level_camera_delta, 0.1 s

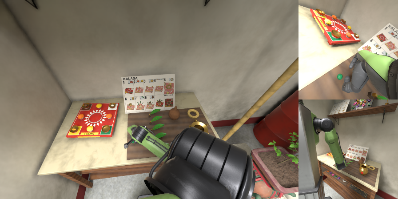R -105 718 364, 2 100 0, -50 1 86, 16, tips 17 25 107, 17 69 108, 6 44 74, -10 40 66. Base. Head -50 45. Camera 1531, 0 71 71, 100 0 0

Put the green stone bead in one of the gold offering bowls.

R504508491499500502499t500500500i500500500m500500499r500500500 B500500500
